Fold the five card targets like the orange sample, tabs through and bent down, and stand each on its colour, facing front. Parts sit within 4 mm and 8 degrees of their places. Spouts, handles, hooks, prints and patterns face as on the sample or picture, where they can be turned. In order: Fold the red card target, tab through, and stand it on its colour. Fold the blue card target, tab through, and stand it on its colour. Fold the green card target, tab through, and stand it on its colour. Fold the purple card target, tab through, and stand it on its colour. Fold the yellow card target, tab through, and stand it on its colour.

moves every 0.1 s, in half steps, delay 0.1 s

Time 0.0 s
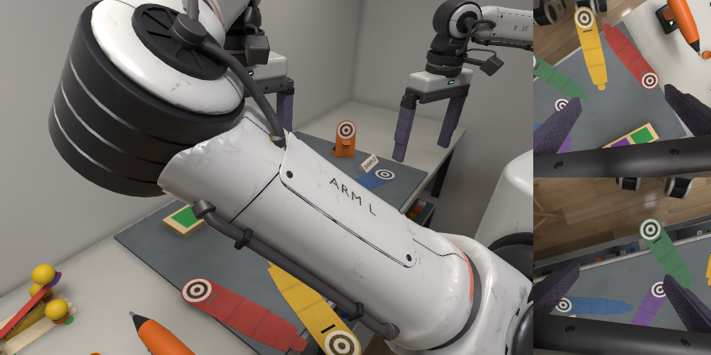C532 R582589416500600500411500454128e656532418 L488571370499600500411499455128e481516296

hold
R500494500 L500494500
R500482500e500482500 L500480500e500482500
R500468500e500466500 L500468500e500466500
R500466500e501464502 L500466500e500462500
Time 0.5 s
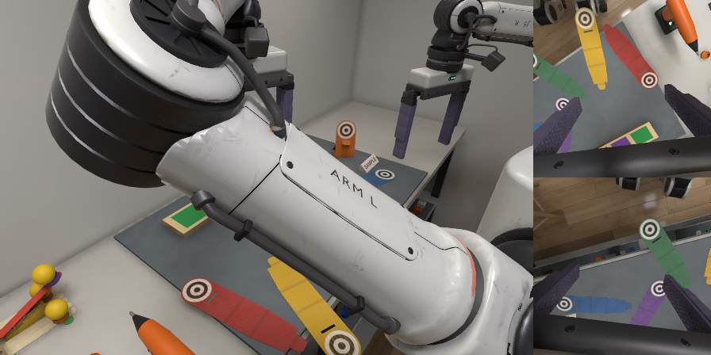C532 R582586416500600500411500454128e656531418 L488568370499600500411499455128e481514296

R500478500e501474502 L500476500e500474500
hold
R501498502
hold
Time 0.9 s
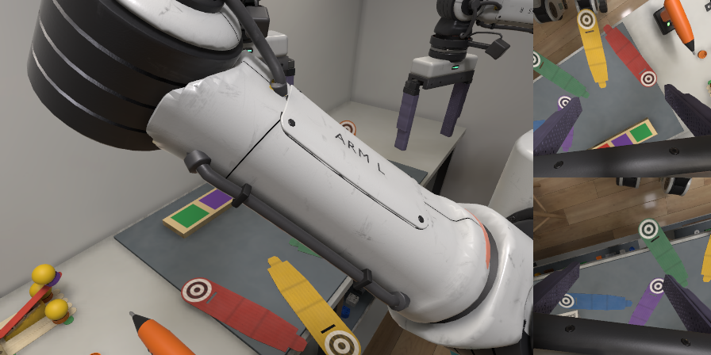C532 R582582416500600500411500454128e656525418 L488564370499600500411499455128e481508296

R500498500
hold
L500500500
L498502501
L497504504504500498500
L493506508506500499500
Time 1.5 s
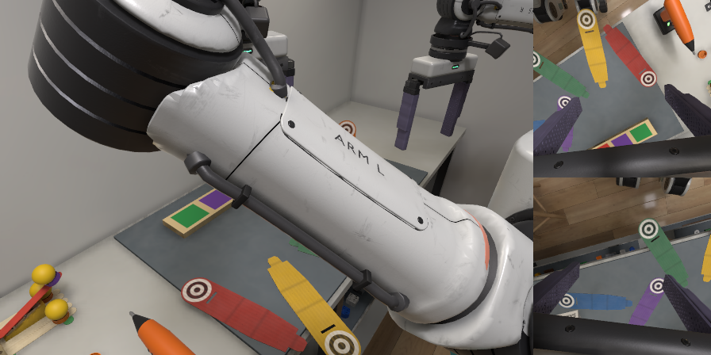C532 R582582416500600500411500454128e656525418 L488564370499600500411499455128e481508296

L490508511510498497500e497502488
L487510515512498497500e497502484
L485512519516498497500e495508480
L480516523519498498500e493512477
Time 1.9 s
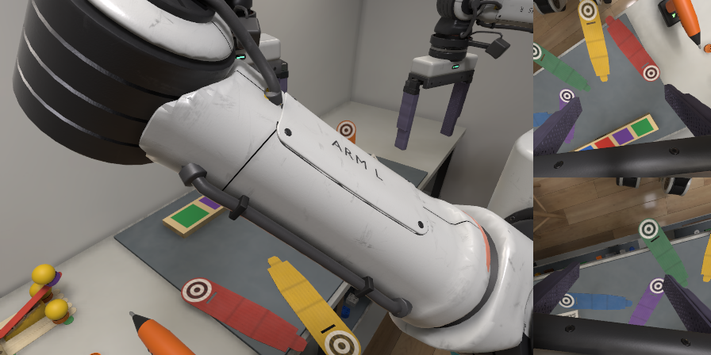C532 R582582416500600500411500454128e656525418 L486566372501600506411504454128e480509294

L477516526521498497500e492512475
L474516530525498497500e491514471
L473518531527498496500e489518468
L469516533530498497500e490520465
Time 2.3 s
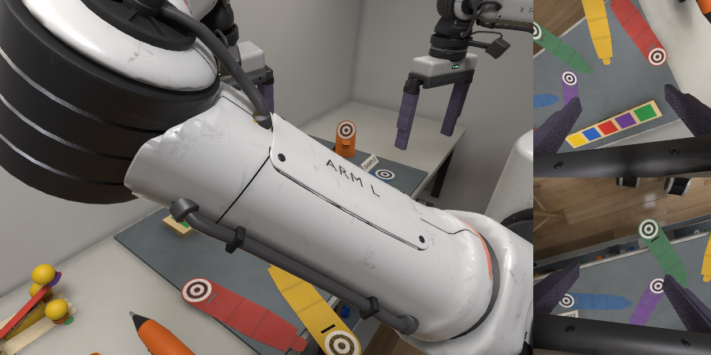C532 R582582416500600500411500454128e656525418 L481570378504597522412514454128e478512288

L466516536532498498500e490524465
L465514537534498497500e491528462
L462510536537496498500e490532460
L462508536539494499500e489536459
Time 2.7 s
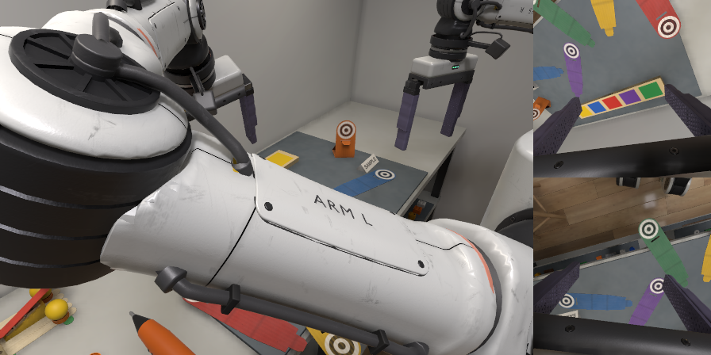C532 R582582416500600500411500454128e656525418 L474573386506589545413527458128e476517281

L460504537542494500500e490538460
L457500536546494502500e492542460
L452492534547492506500e492548460
L449480531549488510500e493552461
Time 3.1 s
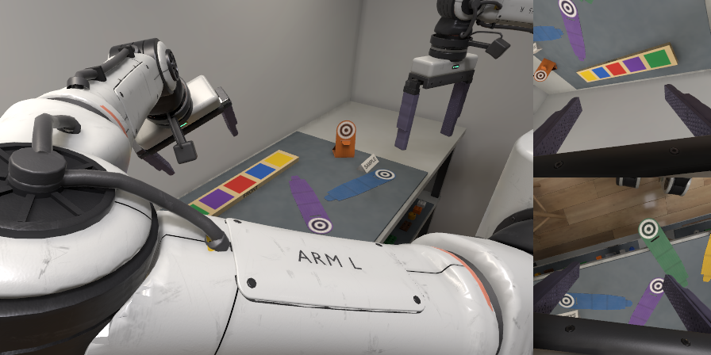C532 R582582416500600500411500454128e656525418 L465575394505570571415540466128e473526272

L445464529551488513500e492558466
L448444525553488519500e494560469
L456428519553490523500e497554475
L472418511548494526500e499550479
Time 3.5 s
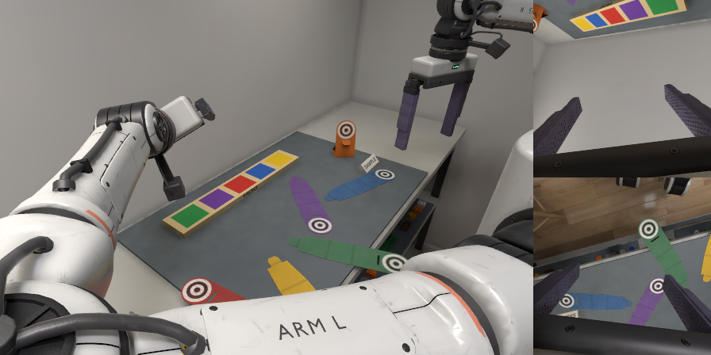C532 R582582416500600500411500454128e656525418 L454567401493538592413544475128e472538265

L484414503543498526500e499544485
L495414498539502526500
L504418494535504527500
L513422489534506530500
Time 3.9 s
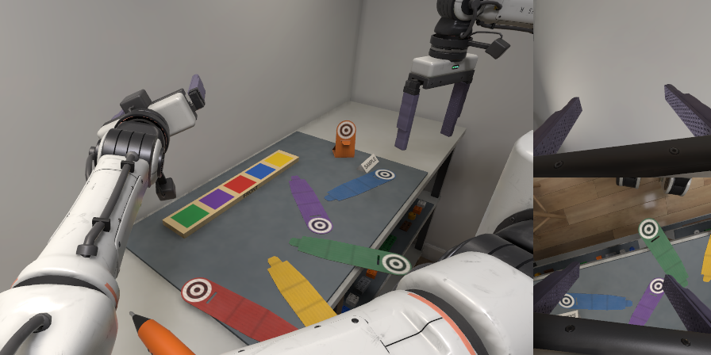C532 R582582416500600500411500454128e656525418 L450548402488503599406533488128e471548261

Re501500502 L520430486533508533500e500540496
Re498500501 L527440483531510536500e500546500
L531458481527512542500e500552504
L535480485527512551500e499556512
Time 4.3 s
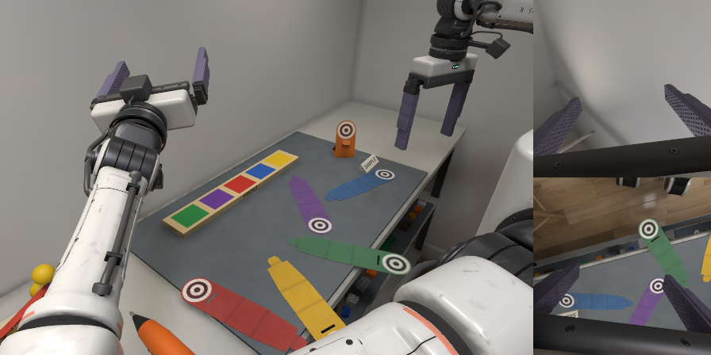C532 R582582416500600500411500454128e656525418 L455533399497476597401511499128e471557260

L537504493524510555500
L539520503521508557500
L545532510517506554500e493534532
L552538515515508550500e492526535
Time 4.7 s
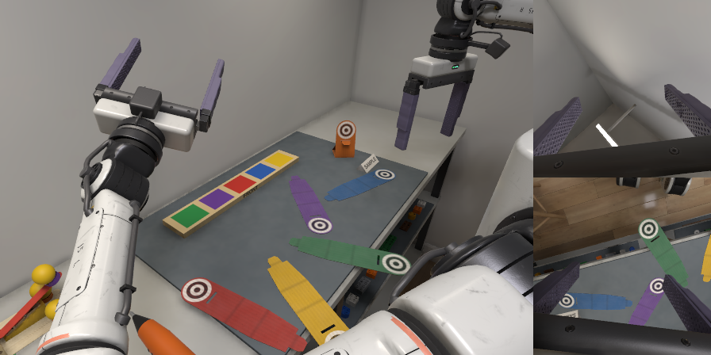C532 R582582416500600500411500454128e656525418 L463532397518461590405470506128e471568265

L557540517515510550500e492524539
L564544518514512549500e493522541
L569548518514516547500e492514544
L570548517514518547500e492506544
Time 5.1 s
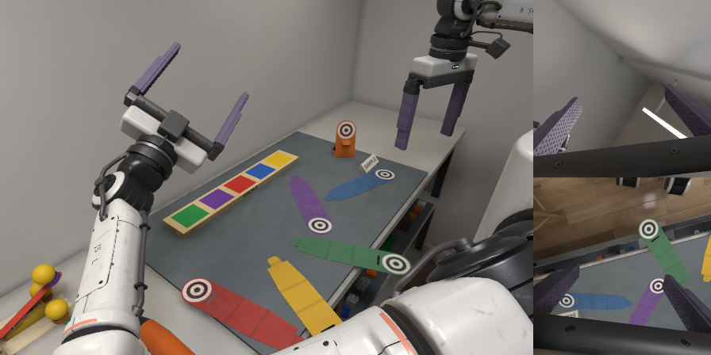C532 R582582416500600500411500454128e656525418 L476541401540461583424436507128e469574273

L571548515515518544500e492502544
L570550511513518540500e493500541
L566550508510518540500e494498538
L562548504509518538500e495494536
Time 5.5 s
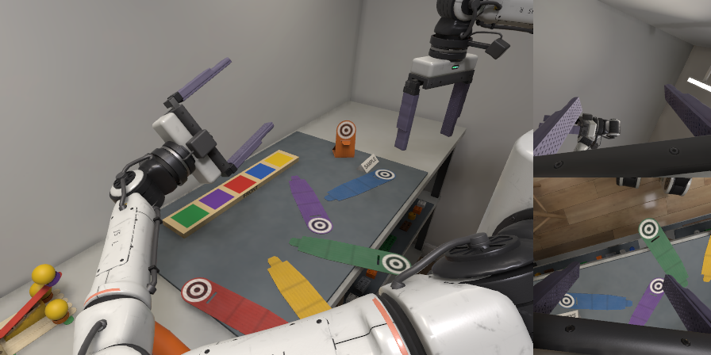C532 R582582416500600500411500454128e656525418 L491552404563469572450413507128e468575283

L555546500510520535500e495490536
L547544497508518531500e496490533
L541540498507516528500e497492530
L533538495506516526500e497488526
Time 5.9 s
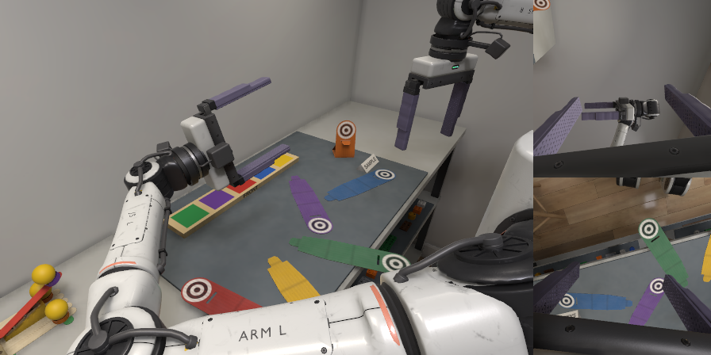C532 R582582416500600500411500454128e656525418 L504563404579483559476403504128e467573290

L528532493506514522500e497486521
L522528494504512518500
L517524494503510516500
L513516496503508512500
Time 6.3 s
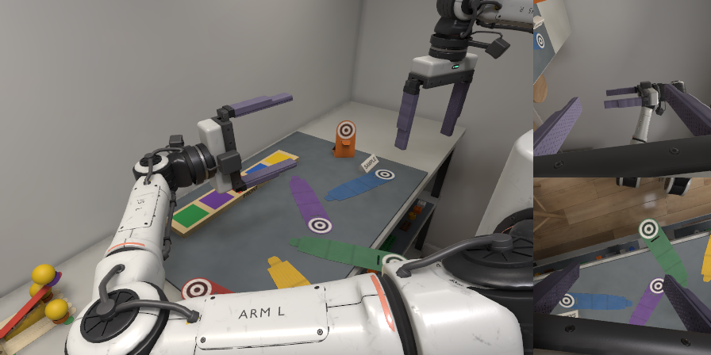C532 R582582416500600500411500454128e656525418 L510570402586495550493400501128e467571295

L508510498502506508500
L504506498e498492505
L502502499
hold
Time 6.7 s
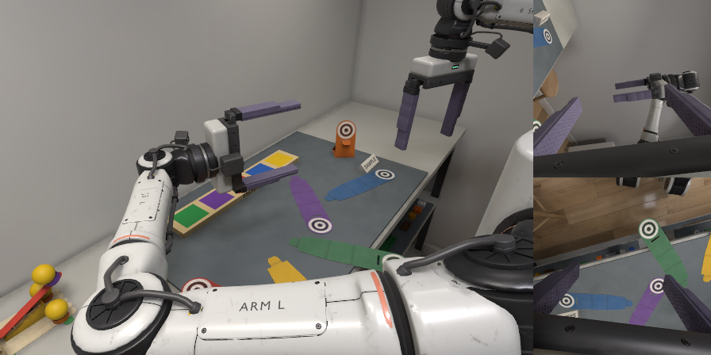C532 R582582416500600500411500454128e656525418 L512573402589500546500400500128e466570297

hold
hold
B500500503
B502500511
B504500521
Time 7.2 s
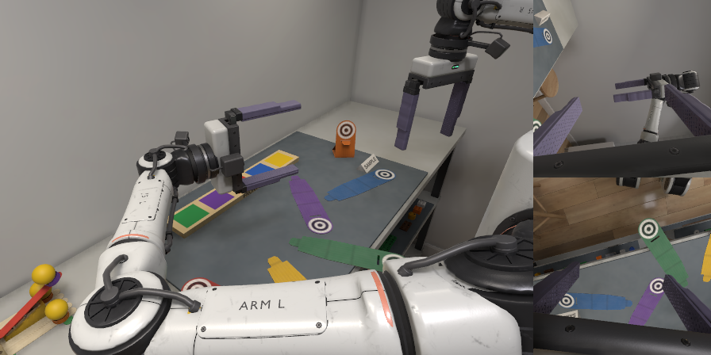C532 R582582416500600500411500454128e656525418 L512573402589500546500400500128e466570297

L497502499 B505500532
R497500499 B506500542
B508500551
L497500499 B509501558
